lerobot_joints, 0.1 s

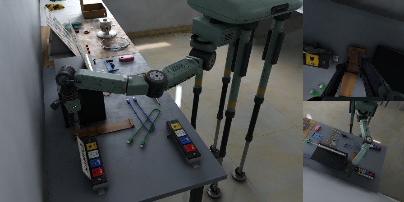R joints -21 90 76 52 99 101 -30, 898 -49 841, 0 0 -100, 1 -100 0, 24. Torso joints 591. Base. Camera 1108 940 1632, -43 -70 -57, -85 53 0
{"j1.pos": -21.3, "j2.pos": 90.3, "j3.pos": 75.8, "j4.pos": 52.2, "j5.pos": 98.6, "j6.pos": 101.3, "j7.pos": -30.4, "grip.pos": 20, "t1.pos": 591.5, "forward.pos": 0.0, "left.pos": 0.0, "turn_left.pos": 0.0}

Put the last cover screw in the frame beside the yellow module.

{"j1.pos": -21.4, "j2.pos": 89.7, "j3.pos": 76.1, "j4.pos": 52.6, "j5.pos": 98.8, "j6.pos": 100.7, "j7.pos": -30.5, "grip.pos": 20, "t1.pos": 591.4, "forward.pos": -0.1, "left.pos": 0.0, "turn_left.pos": 0.0}
